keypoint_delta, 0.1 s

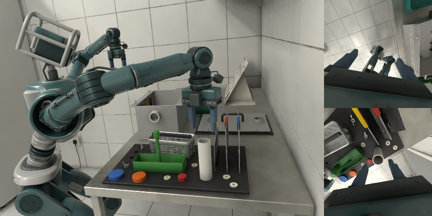R 99 276 719, 0 100 0, 81 0 -59, 58. L -268 162 1441, 0 100 0, 70 0 -72, 110. Base. Camera 464, -3 27 96, 99 10 0

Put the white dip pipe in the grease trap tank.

R499515498 L500500500 B500500500
